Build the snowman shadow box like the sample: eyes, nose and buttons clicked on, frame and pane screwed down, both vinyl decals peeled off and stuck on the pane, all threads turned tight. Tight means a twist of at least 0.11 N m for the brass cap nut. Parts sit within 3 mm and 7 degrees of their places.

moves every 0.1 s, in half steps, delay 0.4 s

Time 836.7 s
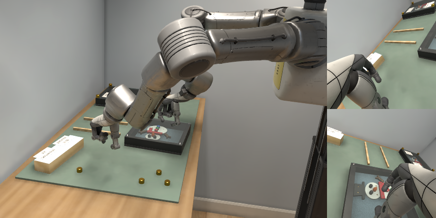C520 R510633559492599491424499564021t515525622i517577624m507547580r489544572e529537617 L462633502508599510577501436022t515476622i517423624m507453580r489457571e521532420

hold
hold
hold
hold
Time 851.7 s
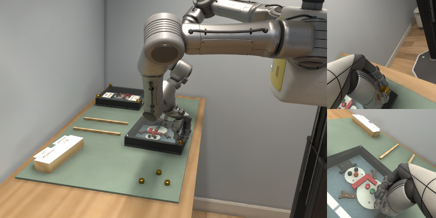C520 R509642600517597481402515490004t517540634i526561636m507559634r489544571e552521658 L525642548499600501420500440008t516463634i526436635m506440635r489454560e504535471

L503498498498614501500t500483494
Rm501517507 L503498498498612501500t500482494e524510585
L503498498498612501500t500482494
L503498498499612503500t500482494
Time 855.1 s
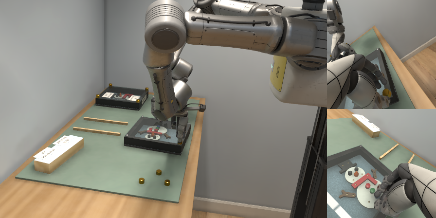C520 R509641600517597481402515490005t517540634i526561636m507561635r489544571e552521658 L526638548502600501511500401025t515470634i526429635m506429635r489457571e504523472

L506502499498384504500e510590561
L505506501498386504500e518590566
L504508500497386502500e522580566
L504512500498386501500e527576558
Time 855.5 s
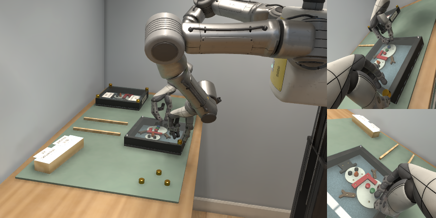C520 R509641600517597481402515491005t517540634i526561636m507561635r489544571e552521658 L525638547502600501584499446025t515470634i526429635m506429635r489457571e504542473

L504512500497408502500e524562541
L504506500497454502500
Rm501523507
hold
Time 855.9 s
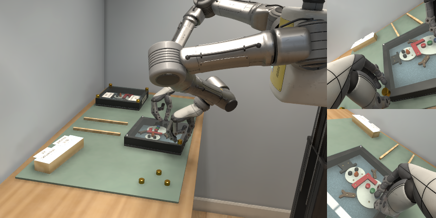C520 R509641600517597481402515490005t517540634i526561636m507561635r489544571e552521658 L526640547501600501596499530025t515470634i526429635m506429635r489457571e509560486

L499498498500500500500
hold
L500500500500502500500t501497500i500502500m500502500
L500502500500506500500t501495500i500504500m500504500
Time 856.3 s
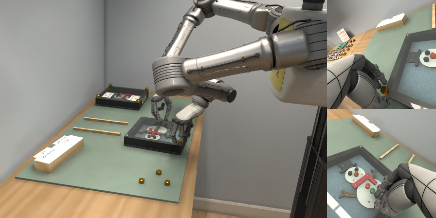C520 R509641600517597481402515490005t517540634i526561636m507561635r489544571e552521658 L526641547500600500582500558025t515470634i526429635m506429635r489457571e511564489

Rm502523508 L499502498500508500500i500504500
L501500497500508500500t501496500i500504500m500504500
L502500499500512500500t501496500i500504500m500504500
L502500499500516500500i500505500
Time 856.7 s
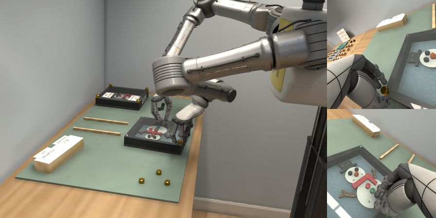C520 R509641600517597481402515490005t517540634i526561636m507561635r489544571e552521658 L526641547500600500582500557022t515468634i526430635m506430635r489457571e511564489

L499500498500534500500t500499500i499500500m500501500
L499500498502572499500t500494498i499504499m500502499r500500499e481448476
L498500497502602499500t501487495i498507497m500505497r500500497e476424463
L500498496500612500500t502481493i499510497m500508496e477418453
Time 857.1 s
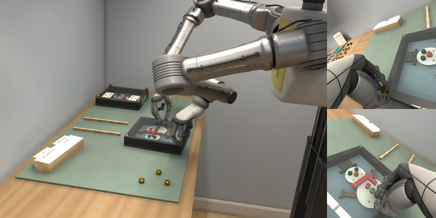C520 R509641600517597481402515490005t517540634i526561636m507561635r489544571e552521658 L526641547500600500587500550013t516464634i526434636m506434635r489457571e510562488

L498498497500612500500t502481493i499508497r500500497e481418444
L498498497502612499500t501482494m500508497r500500497e488440416
L498498497501614497500t501482493r500500497e498470393
L496498498502614499500t501482494r500500497
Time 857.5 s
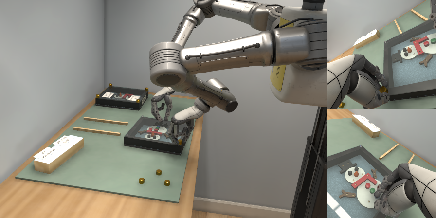C520 R509641600517597481402515490005t517540634i526561636m507561635r489544571e552521658 L526642547500600500600500493011t516463634i525436635m506435634r489457569e506548482

Rm501523508 L497496499503614498500t501482494r500499497
L497498502502612499500t501482494r500499497
Rm501523507 L497498502501612497500t501482494r500499497
L497498502501612497500t501482493
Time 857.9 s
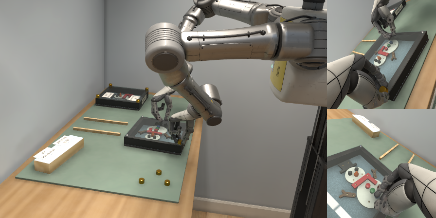C520 R509641600517597481402515490005t517540634i526561636m507561635r489544571e552520658 L526642547500600499560499420009t517462633i526437635m507435634r489457566e504538464

Re494510497 L497498502499612498500t501482493r500499498e497510530
L499498503499612498500t501482494
L499498503499612498500t501482494r500498499
L500498504499612498500t501483494
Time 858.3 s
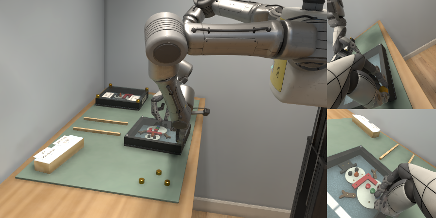C520 R509641599517597481402515490005t517540634i526561636m507562636r489544571e552521658 L526642547499600500479500402009t517462634i526437635m507436634r489455562e504533462

L500498504499610498500t501482494e506504610
L502498503497612499500t501482494
Rm502523507 L504498502498614501500t501483494
L504498502498612501500t501482494e523508600
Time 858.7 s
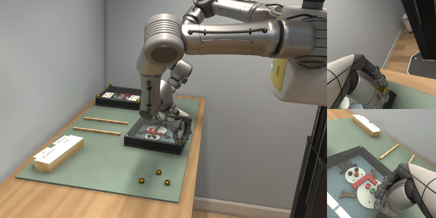C520 R509641599517597481402515490005t517540634i526561636m507562635r489544571e552521658 L525642547499600501412500452009t517461634i526437635m507435635r489454560e504536476

Rm502522507 L505498501497612499500t501482493e526512584
L505498501498612501500t501482493
L504498500498612501500t501482493e526498568
L504496500498612501500t501482493
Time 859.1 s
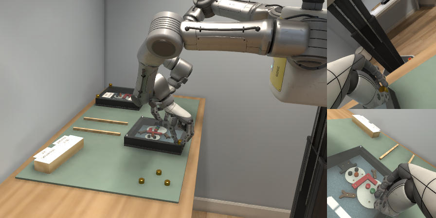C520 R509641600517597481402515490005t517540634i526561636m507562635r489544571e552521658 L525642547500600501406499534009t517462634i526437635m507436635r489453560e507536499

Rm501521507 L504498500498590501500t501481493i498506498
L504498500498546501500t501482493
Lt501482493
Lt501482494
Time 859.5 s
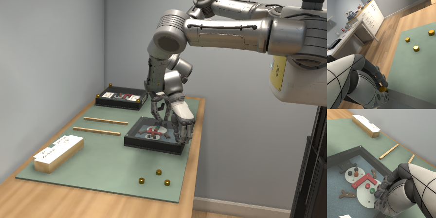C520 R509641600517597481402515490006t517540634i526561636m507562635r489544571e552521658 L525642548501600501464499593009t516462634i526437635m507436634r489453560e513534513

Lt500482494
Rm501520507 Lt500484495i499506498m500506497
L504496500500496500500t500493498i500502499m500503499
Rm500520507 L504496500500490500500t500500499i500499500m500499500
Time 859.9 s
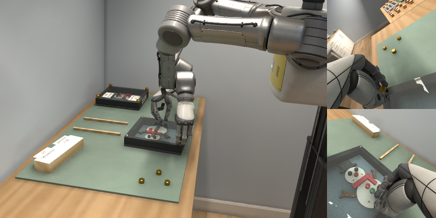C520 R509641600517597481402515490006t517540634i526561636m507562635r489544571e552521658 L525642548500600500495500600009t517462634i525437635m507436634r489453560e514532517

L503492498500454500500t500501500
Rm500519507 L502486499500412500500m500499500
L500486500502392499500t500500499i499500500m500499500
Rm501519507 L499488498502386499500t500501500i500498500m500497500
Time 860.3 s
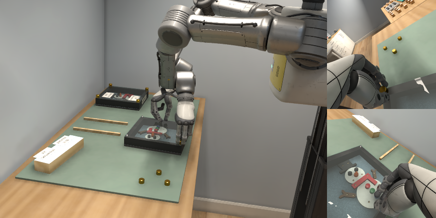C520 R509641599517597481402515490006t517540634i526561636m507562635r489544571e552521658 L526642548500600500492500600011t516463634i526436635m507435635r489453560e514532517

Rm501519507 L499494498502384499500t499505500i500495500m500496500r500501502
Rm501519507 L500498500502384499500m500496500r500502505
Rm501518507 L500500500502384499500t499504500i500496500r500501506
L499498498503384501500r500501506
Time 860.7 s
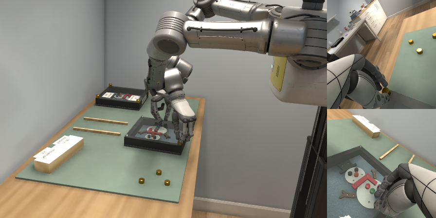C520 R509641599517597481402515490006t517540634i526561636m506562635r489544571e552521658 L526639547500600499426500567014t516464633i525435635m507434635r489453560e509537502

L499498498503386501500m500499500r500501505
L501498497503384498500r500502504e499492399
L501500497503384498500r500501503
L500498500503384501500
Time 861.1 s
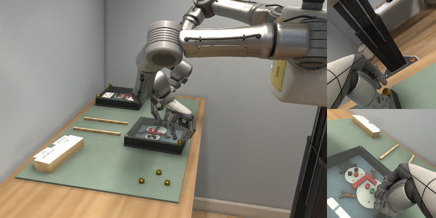C520 R509641599517597481402515490006t517540634i526561636m507562636r489544571e552521658 L525639547499600499401499486023t515469634i525429635m507430635r489455566e504541479

Rm502517507 L503498501503386501500
L505496501504384500500
L505496504503384501500
Rm501517507 L502496503503384501500e498486552
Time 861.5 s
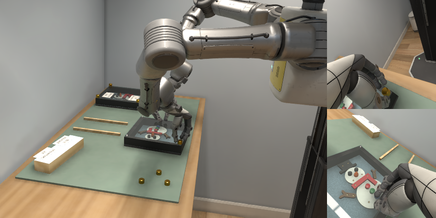C520 R509641599517597481402515490006t517540634i526561636m507562636r489544571e552521658 L525639547500600499447499415024t515469634i525429635m507429635r489457571e504535462

Rm501516506 L498498501502384503500e498564497
L500502493499384503500e500610484
L503504489497386502500
L504502495497386502500e508590553
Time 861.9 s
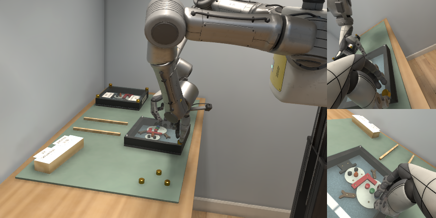C520 R509641600517597481402515490006t517540634i526561636m507562636r489544571e552520658 L526638548502600501531500405024t515469634i525429635m507429635r489456571e504524471

Rm501516506 L504502502498384504500e514586568
L505506504498386504500e520588567
L504510502498386501500e526580564
Rm500515506 L503512501498388501500e530578552
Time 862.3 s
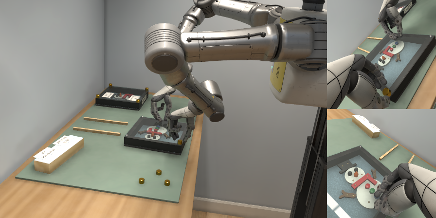C520 R509641599517597481402515490005t517540634i526561636m507562636r489544571e552521658 L526639547502600501593499463024t515469634i525429635m507429635r489456571e505545474

L504508500497424502500e524556533
L504502500497470502500
L502500499
hold
